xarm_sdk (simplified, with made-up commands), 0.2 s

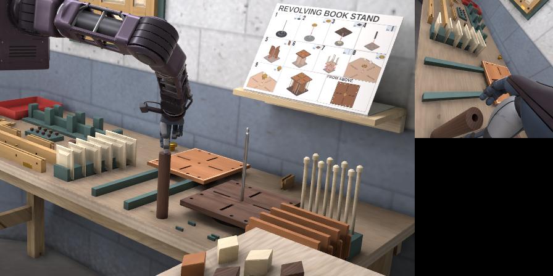R 405 -165 205, 0 0 -100, 40 92 0, 54, tips 13 6 105, 20 72 105, 5 73 105, -9 33 56, -17 33 50. Base. Camera -316 -1619 696, 49 83 -27, 87 -49 6
arm.set_servo_cartesian([405.4, -165.1, 204.9, -179.8, -0.1, 156.5])
arm.set_gripper_position(567)
arm.move_thumb(12.7, 6.2, 104.7)
arm.move_index(19.9, 72.4, 105.3)
arm.move_middle(5.0, 72.7, 105.1)
arm.move_ring(-8.6, 33.3, 55.8)
arm.move_little(-17.5, 32.5, 49.8)
base.move(0.0, 0.0, 0.0)

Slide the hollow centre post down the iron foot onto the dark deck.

arm.set_servo_cartesian([406.1, -165.1, 188.6, -179.8, -0.1, 156.1])
arm.set_gripper_position(571)
arm.move_thumb(12.8, 5.9, 104.7)
arm.move_index(19.8, 72.3, 105.4)
arm.move_middle(5.0, 72.2, 105.1)
arm.move_ring(-8.7, 33.5, 55.3)
arm.move_little(-17.8, 32.5, 50.1)
